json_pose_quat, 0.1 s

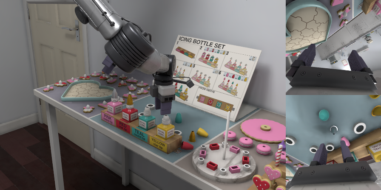R 373 -115 75, 0 0 -100, 40 -92 0, 40. L 114 180 140, -50 -59 -64, 18 -79 59, 94. Base. Camera 363 -1196 570, -6 92 -38, 100 6 0
{"right": {"position": [0.373, -0.115, 0.075], "rotation": [0.001, -0.979, -0.204, 0.000], "gripper": 0.040}, "left": {"position": [0.114, 0.180, 0.140], "rotation": [0.325, 0.905, 0.003, -0.276], "gripper": 0.094}, "base": [0.000, 0.000, 0.000]}

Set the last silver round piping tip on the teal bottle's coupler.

{"right": {"position": [0.396, -0.110, 0.058], "rotation": [0.001, -0.979, -0.204, -0.002]}}
